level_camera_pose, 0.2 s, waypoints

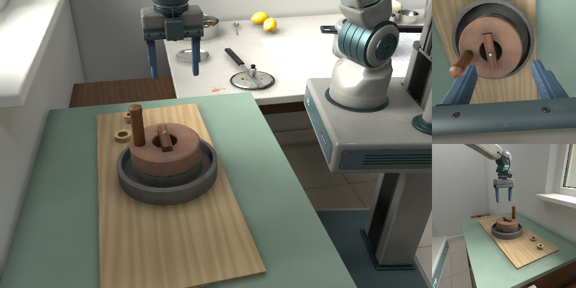R -83 354 787, 0 100 0, 98 0 19, 70. Camera 602, 0 56 83, 100 0 0
R479588447500600500598500519070

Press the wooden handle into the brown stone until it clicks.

done
